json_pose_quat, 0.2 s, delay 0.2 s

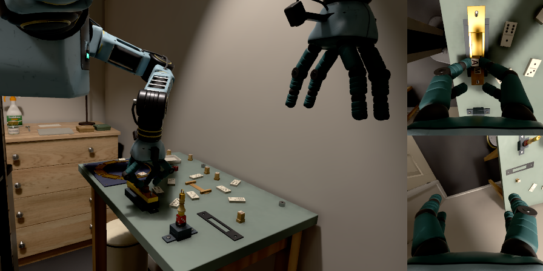R 462 -360 320, 0 0 -100, 0 100 0, 112, tips 19 -66 131, 19 66 131, -19 66 131, -19 -66 131. L 259 27 59, -4 15 -99, 97 24 0, 8, tips 20 13 131, 19 -11 133, -19 -20 109, -19 20 109. Base. Camera 148 -677 343, 35 92 -20, 94 -34 6
{"right": {"position": [0.462, -0.360, 0.320], "rotation": [0.001, 0.000, -1.000, 0.000], "gripper": 0.112, "thumb": [0.019, -0.066, 0.131], "index": [0.019, 0.066, 0.131], "middle": [-0.019, 0.066, 0.131], "ring": [-0.019, -0.066, 0.131]}, "left": {"position": [0.259, 0.027, 0.059], "rotation": [0.062, -0.613, -0.786, -0.050], "gripper": 0.008, "thumb": [0.020, 0.013, 0.131], "index": [0.019, -0.011, 0.133], "middle": [-0.019, -0.020, 0.109], "ring": [-0.019, 0.020, 0.109]}, "base": [0.000, 0.000, 0.000]}

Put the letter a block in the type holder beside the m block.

{"left": {"position": [0.263, 0.026, 0.055], "rotation": [0.105, -0.617, -0.780, 0.011], "gripper": 0.000, "thumb": [0.020, 0.005, 0.128], "index": [0.019, 0.004, 0.126], "middle": [-0.019, -0.020, 0.110], "ring": [-0.019, 0.020, 0.110]}}
